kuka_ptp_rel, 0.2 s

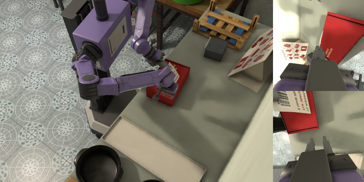R joints 129 46 54 102 -35 -82 -21, 512 -178 173, 4 20 -98, 100 -4 3, 30. L joints 149 -5 60 113 -61 -74 40, 441 -40 196, 66 15 -73, -74 2 -67, 0. Torso joints 688. Base. Camera 778 -924 1387, -29 48 -83, 89 45 -6

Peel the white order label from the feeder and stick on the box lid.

R: PTP_REL {A1 0.00, A2 -0.15, A3 0.02, A4 -0.03, A5 0.03, A6 0.00, A7 0.09}
L: PTP_REL {A1 -0.17, A2 -0.16, A3 -0.25, A4 0.23, A5 -0.50, A6 0.36, A7 0.38}
L: GRIP(0.0)
